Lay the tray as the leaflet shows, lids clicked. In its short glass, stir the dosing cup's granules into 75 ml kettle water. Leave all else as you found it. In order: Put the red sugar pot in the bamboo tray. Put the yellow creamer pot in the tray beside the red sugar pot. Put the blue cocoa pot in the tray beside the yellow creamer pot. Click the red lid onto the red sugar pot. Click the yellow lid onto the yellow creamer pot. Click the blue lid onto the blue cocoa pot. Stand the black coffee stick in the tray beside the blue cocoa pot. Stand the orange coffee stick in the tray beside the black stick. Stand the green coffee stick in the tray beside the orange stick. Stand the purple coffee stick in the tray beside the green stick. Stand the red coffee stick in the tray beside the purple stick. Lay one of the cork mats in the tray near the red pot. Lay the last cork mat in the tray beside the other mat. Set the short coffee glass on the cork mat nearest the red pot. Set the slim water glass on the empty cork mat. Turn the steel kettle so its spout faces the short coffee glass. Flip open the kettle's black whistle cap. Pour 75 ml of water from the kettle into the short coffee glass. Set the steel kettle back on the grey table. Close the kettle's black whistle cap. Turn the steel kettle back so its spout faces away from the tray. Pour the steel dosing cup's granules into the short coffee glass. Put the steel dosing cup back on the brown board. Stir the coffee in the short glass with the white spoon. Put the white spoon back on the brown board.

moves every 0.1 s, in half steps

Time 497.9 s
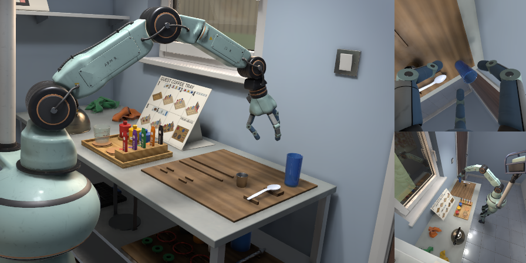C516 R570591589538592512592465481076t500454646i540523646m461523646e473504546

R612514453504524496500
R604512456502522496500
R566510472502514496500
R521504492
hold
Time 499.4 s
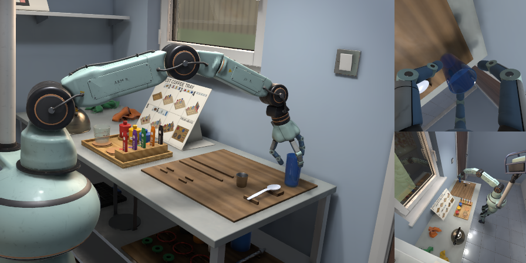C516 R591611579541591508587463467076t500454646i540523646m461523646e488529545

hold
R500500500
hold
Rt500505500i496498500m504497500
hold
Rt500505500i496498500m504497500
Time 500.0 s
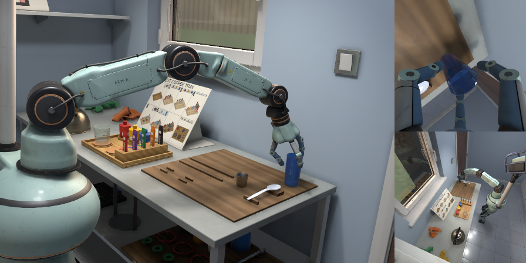C516 R591612579541591508587463467070t500457647i537522646m463521646e488529545

Rt500505500i496498500m504498500
Rt500505500i496498500m504498500
Rt500505500i496498500m504498500
Rt500505500i496497500m504498500
Rt500505500i496497500m504498500
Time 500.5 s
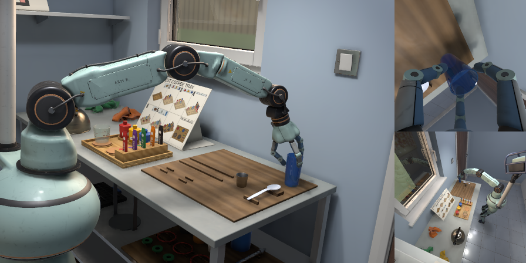C516 R591611579541591508587463467057t500464647i532519647m468518646e488529545

Rt500501500i496497500m504498500
Rt500502499i497499499m502498499
Rt500508497i491495497m509495497
Rt500513496i485492495m515491495
R500496500t500514496i484491494m517490494
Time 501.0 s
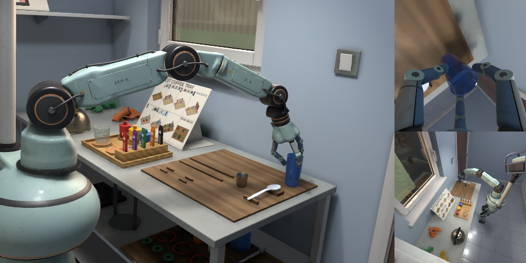C516 R591612579541591508587463467052t500466646i530517646m470517646e488529545

R500480500
R500464500
R496456500i485492495
R486454505
R453448517500502500500
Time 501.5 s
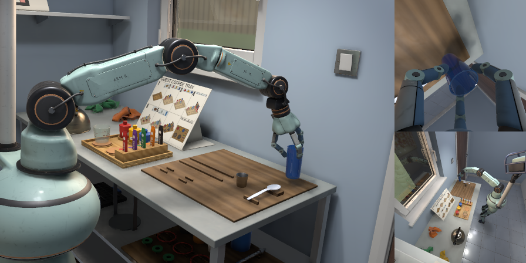C516 R591604579541591508587463467051t500467646i529516646m470517646e486524544

R417442530500504500500
R397438536500506500500
R391442539
R395446536498504500500
R393446538498506502500
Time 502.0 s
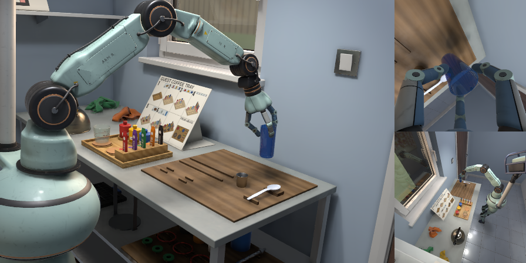C516 R564587589543590507585462464051t500467646i529516646m470517646e467497547

R393448538500506502500
R391448539500504502500
R389456539498504502500
R387466539498504502500
R384474543500504500500
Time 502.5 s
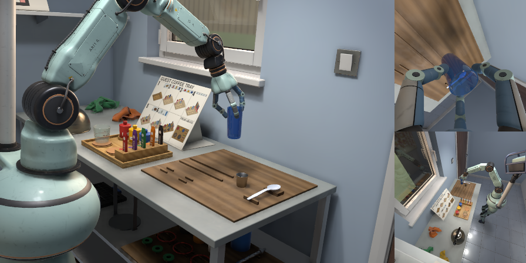C516 R534575599543590505584463460051t500467646i529516646m470517646e447482546

R385482541500506500500
R383492541498506502500
R386498543500504502500
R384500543500504502500
R383498541500504502500
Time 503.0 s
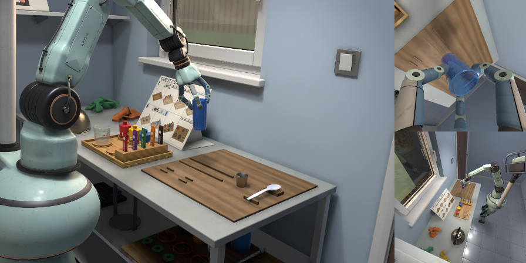C516 R503573611543590503582463456051t500467646i529516646m470517646e432476546

R381500542500504502500
R385500541500504500500
R382500544498506500500
R384500543
R384500543500504502500
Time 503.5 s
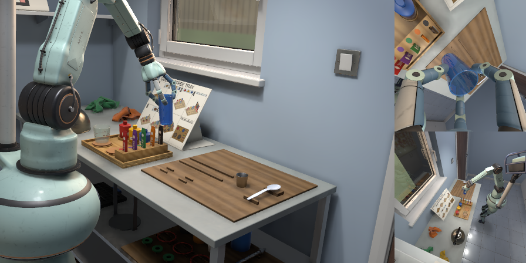C516 R470573622543590501580462453051t500467646i529516646m470517646e421474549

R383500541500504502500
R383500541500504502500
R384502543500506502500
R386504543
R387512541500504500500
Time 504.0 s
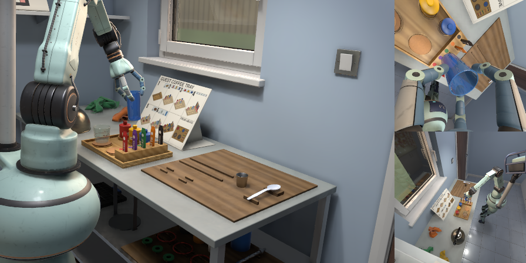C516 R438574634543590499578463450051t500467646i529516646m470517646e411477557

R409544533500506500500
R434582524500506502500
R467608513500504502500
R490610503500504502500
R500570498i485493496m516489494
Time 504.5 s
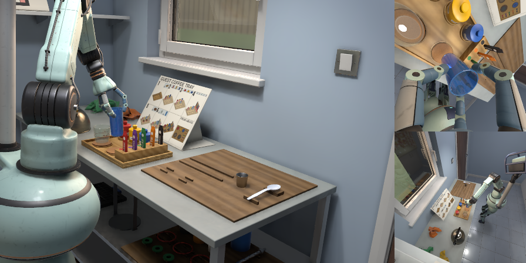C516 R423595639543590497575463446051t500467646i529516646m470517646e404487572

R502522498
R502500498502500500500
hold
hold
hold
hold
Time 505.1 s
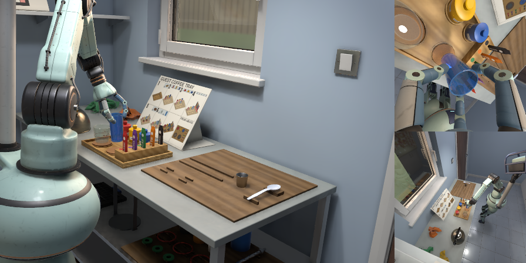C516 R423598639542591497575463445051t500467646i529517646m470516646e404488573

R500522504501500506500
R501544510501500510500
R501544508501500508500
R498528504
R498520500
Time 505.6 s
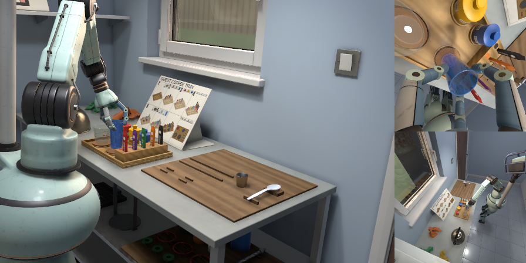C516 R423607641538593498577467445051t500467646i529517646m470516646e405492577

R500518498
R500512498
Ri486492495m517491494
hold
hold
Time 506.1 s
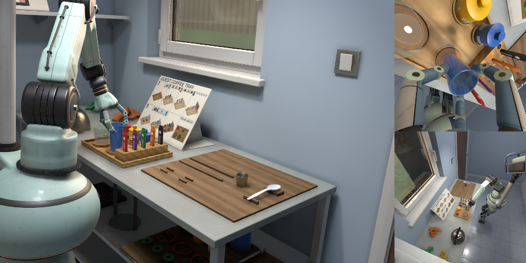C516 R423609640538593498577467445051t500467646i529517646m470517646e405493578

Rt500507498i493496498m509495497
Rt500499500i499500500m500499500
Rt500498500i502501500m498501500
Rt500496500i503502500m496502500
Rt500494500i505503500m495503500
hold
Rm498501500
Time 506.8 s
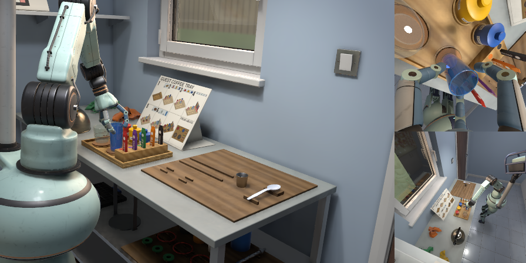C516 R423609640538593498577467445064t500460646i534519646m465520646e405493578

Rm500501500
R500486500
R500462502
R498446504500498500500
R495440511498492502500
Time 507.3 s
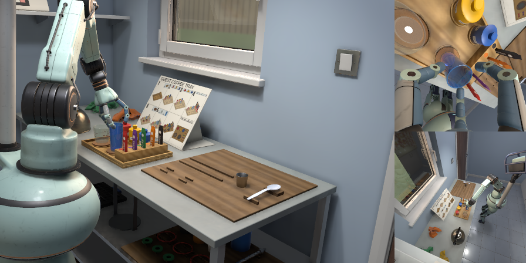C516 R423602641538593498577467446065t500459646i535520646m465521646e405490575

R487446527493478507500
R475454551483456516500
R466464568480442520500
R465468574482438522500
R465466576484436522500
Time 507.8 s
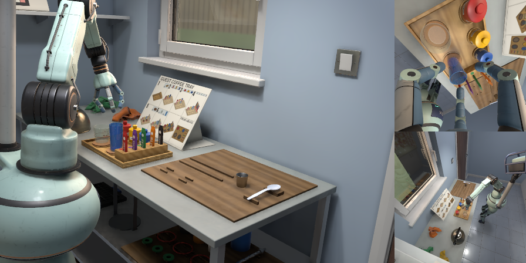C516 R415590655525597498596475486065t500459646i535520646m465521646e405492578

R465466574488436521500
R463468574490434521500
R463468574492432521500
R465468574496434520500
R467466574498434520500
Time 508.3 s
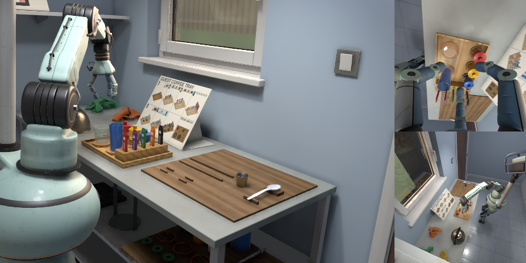C516 R406582673509600499591492541066t500459646i535520646m465521646e404507589

R473474557500450516500
R487488529501474510500
hold
hold
R500500500
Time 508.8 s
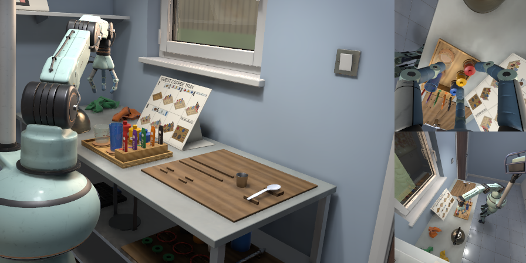C516 R401577682500600500575500566066t500459646i535520646m465521646e404517595

hold
hold
hold
B499503500
B498508500
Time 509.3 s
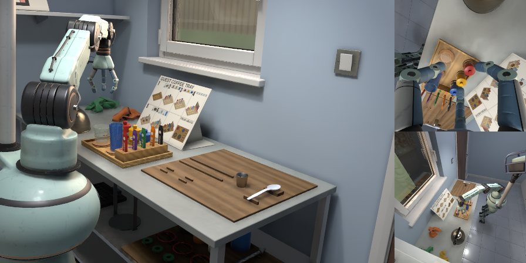C516 R401577682500600500576500566066t500459646i535520646m465521646e404517596

B498514500
B497518500
B496522501
B495526501
B495529501
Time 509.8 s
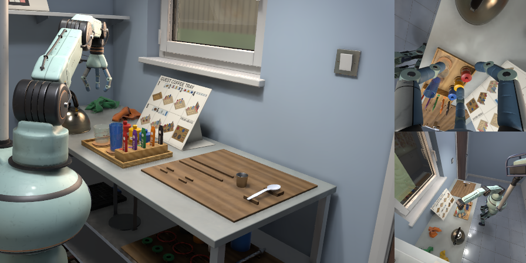C516 R391577690500600500575500566066t500459646i535520646m465521646e395517602

B494532500
B494534500
B494536500
B494536501
B493537501
